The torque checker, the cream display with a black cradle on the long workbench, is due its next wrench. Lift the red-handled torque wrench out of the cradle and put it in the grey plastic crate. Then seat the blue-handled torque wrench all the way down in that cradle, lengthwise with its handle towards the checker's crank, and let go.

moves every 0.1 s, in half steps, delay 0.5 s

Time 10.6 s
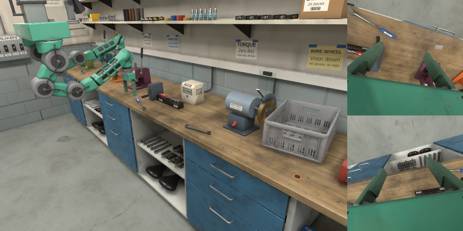C523 R423621627500600500437500578104e354594573 L388609755500600500437500578104e317567697

hold
B501499503
B502497511
B504493523
B507490535
B509487546
B511484555
B513482563
B514480570
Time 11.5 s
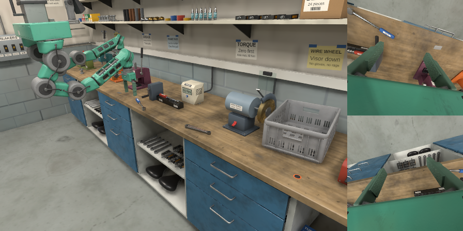C523 R424621629500600500436500577104e355594574 L386609757500600500436500577104e317567697

B515479575
B516478579
B517478580
B517477581
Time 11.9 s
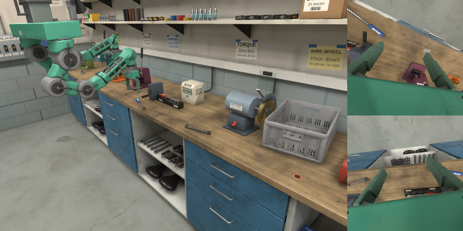C523 R427621646500600500424500565104e369594581 L369609766500600500424500565104e310567695

B516478579
B515479574
B514481569
B512482563
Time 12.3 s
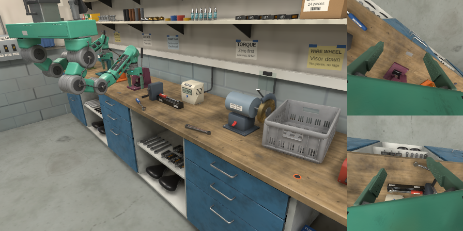C523 R427621667500600500413500549104e381594590 L346609773500600500413500548104e304567693

B511484555
B509487544
B507491533
B504494523
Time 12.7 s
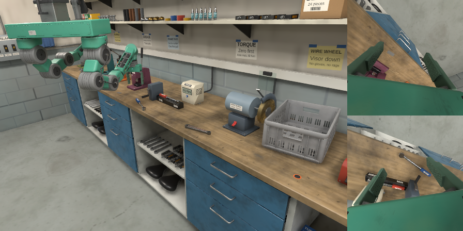C523 R422621691500600500404500527104e395594606 L319609776500600500404500527104e296567688

B502497512
hold
hold
hold
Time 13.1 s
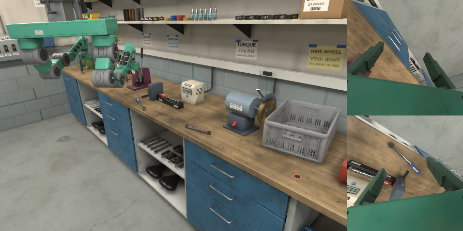C523 R415621707500600500401500511104e404594620 L300609774500600500401500511104e291567682

hold
R517508506500494500460
R539520515500486500460
R562532524500478500460
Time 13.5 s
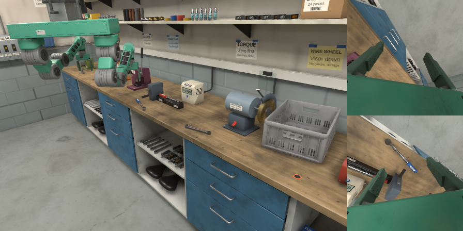C523 R414621709500600500400500509104e404594622 L297609774500600500400500509104e290567682

R577538531500472500500
R586542535500470500500
R592546535502468500460
R594548536502468498460
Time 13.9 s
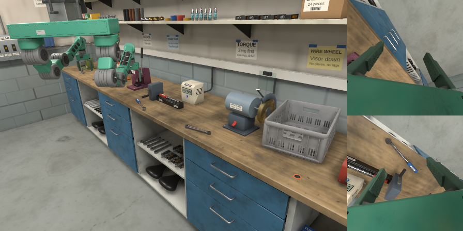C523 R416622710500600500400500507104e404594622 L297609773500600500400500509104e290567682

R594548536500466498500
R594546538500466498500
R594546538502466498500e537494543
R594546536502468498500e539490541
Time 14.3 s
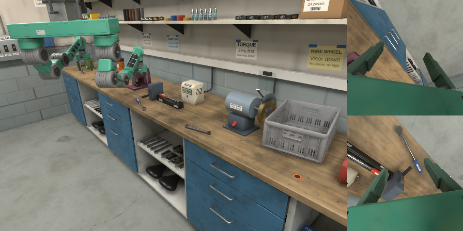C523 R434631717499600499401499485084e409598631 L297609774500600500400500509104e290567682

R592546535502468500500e543486542
R588544535502468500500
R579538532502472498500
R559530525500478498500
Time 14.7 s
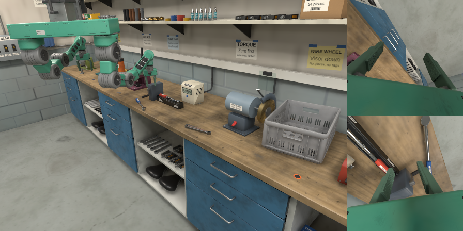C523 R450640723500600499407499465053e414598637 L297609774500600500400500509104e290567682

R542524517500484498500
R521512509
R508504503
hold
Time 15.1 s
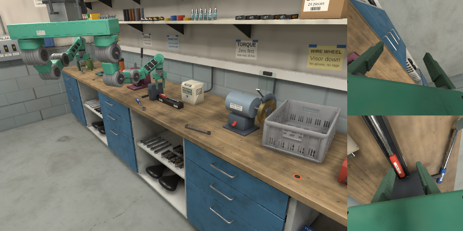C523 R468649730499600500417499445053e423596646 L297609774500600500400500509104e290567682

hold
hold
R500524500500500500482
R500548500
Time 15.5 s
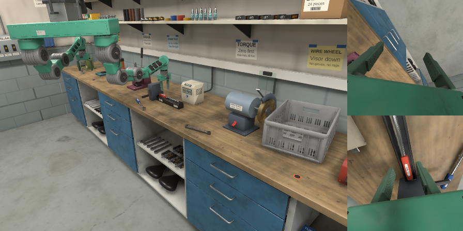C523 R476653733500600500422500437053e428594651 L297609774500600500400500509104e290567682

R500568500
R500570502
R500562502
R500546500
R500522500
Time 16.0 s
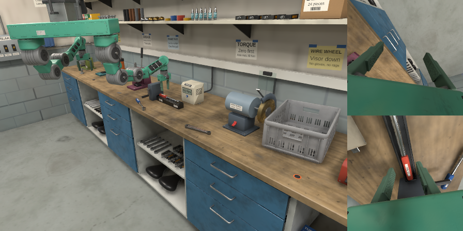C523 R476656733500600500422500437053e428595651 L297609774500600500400500509104e290567682

R500508500
hold
hold
R500502500500500500466
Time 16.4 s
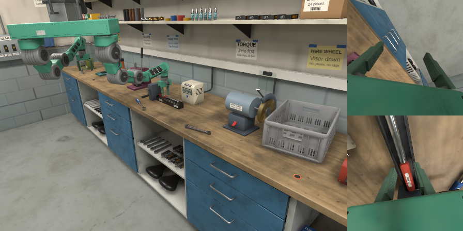C523 R476668733500600499422499437039e429598652 L297609774500600500400500509104e290567682

hold
hold
hold
hold
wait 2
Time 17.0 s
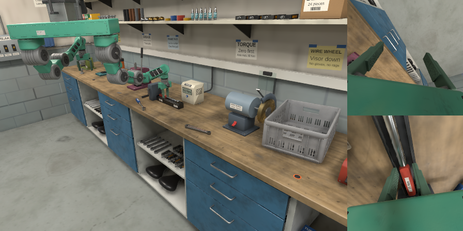C523 R476670733500600500422500437034e428599652 L297609774500600500400500509104e290567682

hold
R500494500
R500478500
R502454500
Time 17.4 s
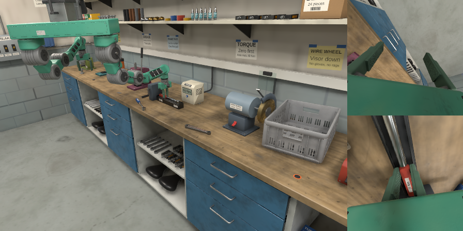C523 R476671733500600500422500437024e428599652 L297609774500600500400500509104e290567682

R505426491500498500500
R507410473500496500500
R509420443500494500500
R512438417500492500500
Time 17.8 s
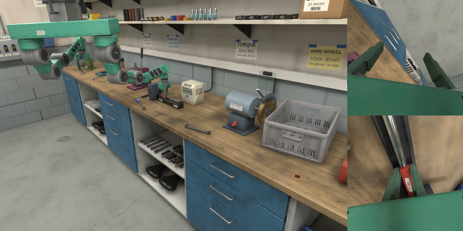C523 R475670733500600500422500437024e428599651 L297609773500600500400500509104e290567682

R514454399498490500500
R515458395498490500500
R517460397498490500500
R517462395498488500500
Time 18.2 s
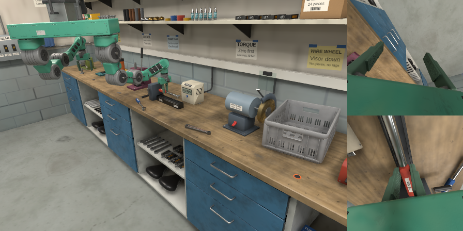C523 R477655728500600501424501436024e427597647 L297609774500600500400500509104e290567682

R517462393498488500500
R517462393498490500500
R517460395498490500500
R517462395498490500500e473494454
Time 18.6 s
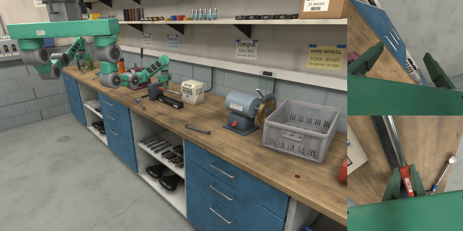C523 R479647710500600501427501431024e424599636 L297609774500600500400500509104e290567682

R517462395498490500500
R517464395498490500500
R516462401498490498500
R513466411498490498500
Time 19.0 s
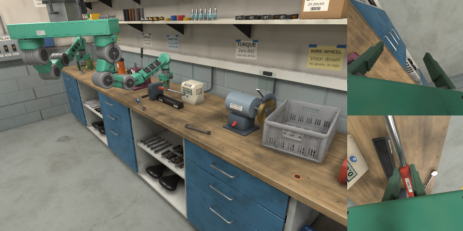C523 R482639686500600501434501425024e417598621 L297609773500600500400500509104e290567682

R510474431498492500500
R508482453
R507488475498498500500
R503494490
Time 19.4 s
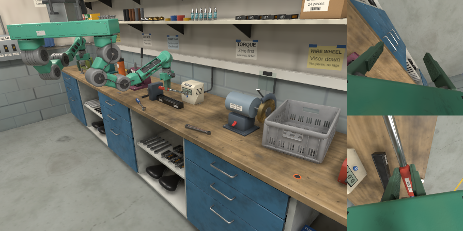C523 R485632666500600501439501421024e411596613 L297609773500600500400500509104e290567682

hold
hold
B499499500
R502496500498500498500 B496496500
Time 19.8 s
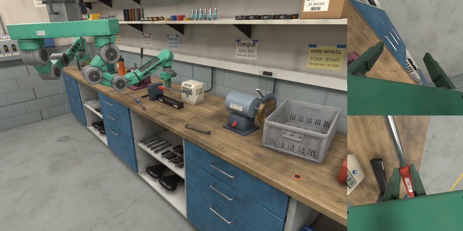C523 R486629656499600501442500419024e409596611 L297609774500600500400500509104e290567682

B492492500
B487488499
B483483499
B479479499
B475475500
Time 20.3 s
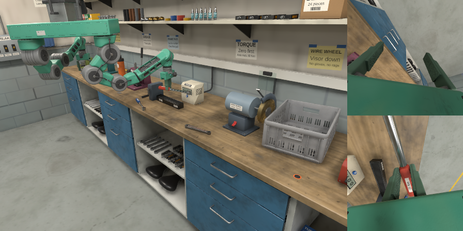C523 R487629655499600500442500418024e410596610 L298608773500600500400500509104e291567681

B471471499
R500498498 B467467499
B463464499
B461462499
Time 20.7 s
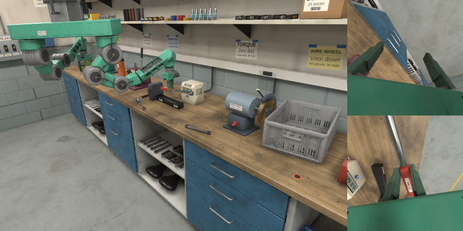C523 R492629648500600500442500418024e413596605 L303609767500600500400500509104e295567677

B458459498
B455456498
B453453499
B451452499
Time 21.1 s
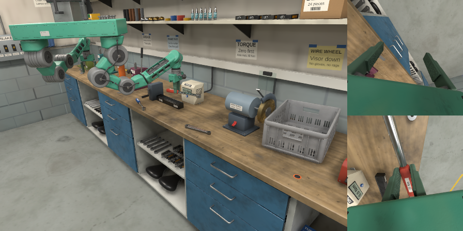C523 R504629634500600500442500419024e424596592 L315609753500600500400500510104e306567664

B450450498
B448449498
B447448498
B446447498
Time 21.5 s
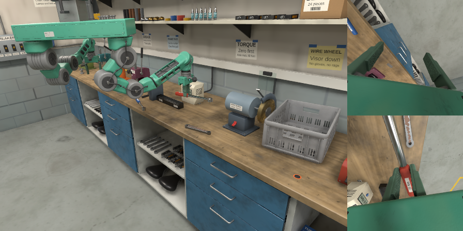C523 R520629613500600500442500419024e440596572 L332609733500600500401500510104e321567644

B447447498
B447447499
B447448499
B448449498
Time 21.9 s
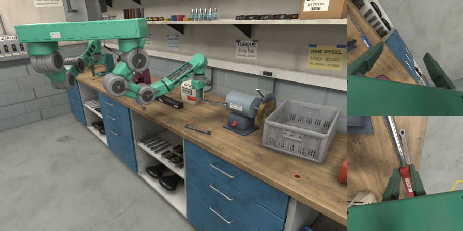C523 R539629589500600500441500419024e458596548 L352609710500600500401500511104e341567621

B449450498
B451451498
B452453499
B454455499
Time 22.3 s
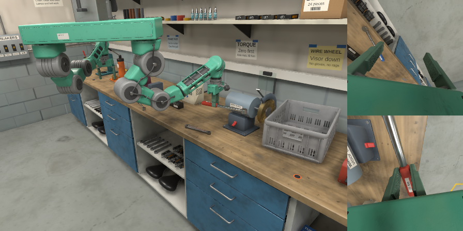C523 R562629560500600500441500419024e483596517 L375609682500600500401500511104e366567590

B457458499
B461461498
B464464498
B467467499
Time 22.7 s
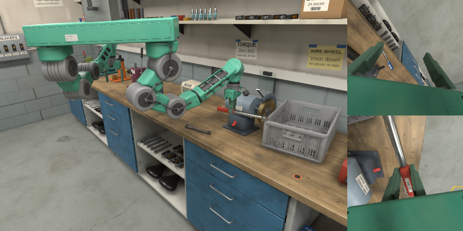C523 R580629536500600500440500420024e502596493 L394609659500600500401500512104e385567567

B470471499
B474475499
B478479499
B483483500
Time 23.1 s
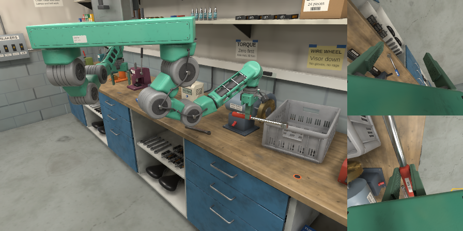C523 R594629518500600500440500420024e513596478 L408609642500600500401500512104e396567552

B487487500
B491491500
B495495500
hold
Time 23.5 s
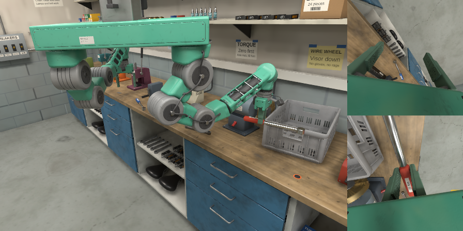C523 R605629502500600500440500420024e526596461 L420609627500600500401500512104e410567536

hold
hold
hold
R504496502500498500500
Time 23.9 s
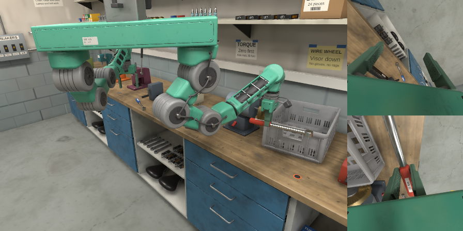C523 R609629498500600500440500420024e530596456 L423609622500600500401500512104e413567531

R516496514500486500500
R535496528498472498500
R559496545498454498500
R575496560500442498500
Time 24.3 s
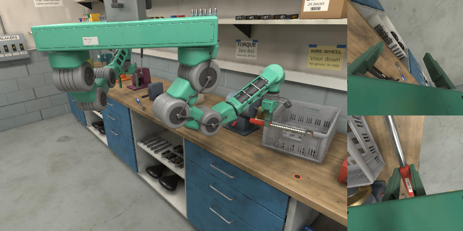C523 R609629498500600500440500420024e530596456 L423609622500600500401500512104e413567531

R586496569500434498500
R590494571500430498500
R590494571500428498500
R590494573500428498500
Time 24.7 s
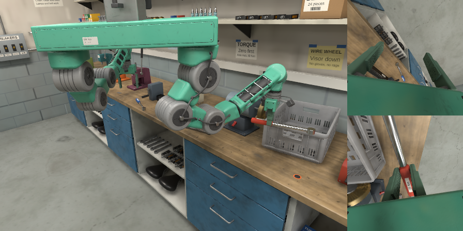C523 R615629503500600499455499411024e536594460 L423609622500600500401500512104e413567531

R590496573502430496500
R590498573502430496500
R588504569502432496500
R583510566500436496500
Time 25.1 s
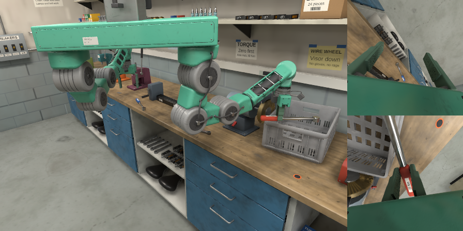C523 R632629517499600499502499400024e554588471 L423609622500600500401500512104e413567531

R564536552500448498500
R544568538502464498500
R522594519502482498500
R509602507
